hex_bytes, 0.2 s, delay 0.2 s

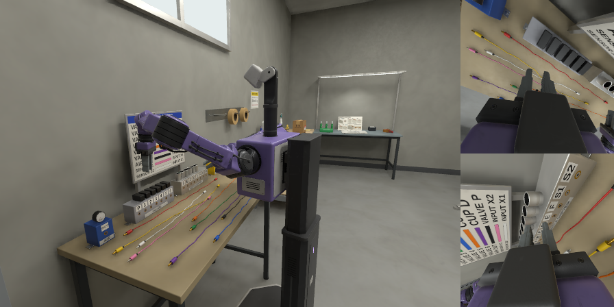R -160 383 1388, -86 50 6, 50 83 23, 22. L -376 276 973, -8 100 2, 5 -1 100, 22. Base. Camera 521, 0 22 98, 100 2 0

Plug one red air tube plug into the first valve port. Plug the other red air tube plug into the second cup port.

80280384794673E8CBC4180B7A885F81E83971EC41800800800
